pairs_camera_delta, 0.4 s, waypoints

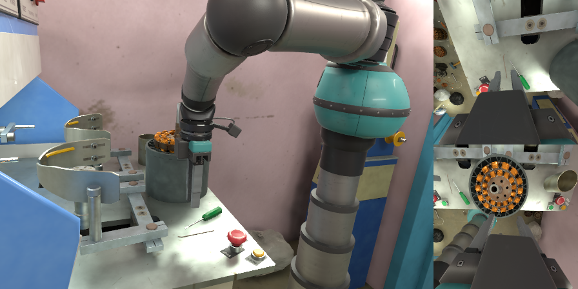R -52 -94 899, -16 95 26, -32 -30 90, 50. L -52 116 675, -7 95 29, -38 -29 88, 22. Camera 1218, 8 -96 -29

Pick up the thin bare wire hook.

R: position x=-8 y=+31 z=+0 rotation rx=+0.2 ry=-2.5 rz=-0.6 | L: position x=+13 y=+52 z=+16 rotation rx=+0.4 ry=-3.6 rz=-0.8
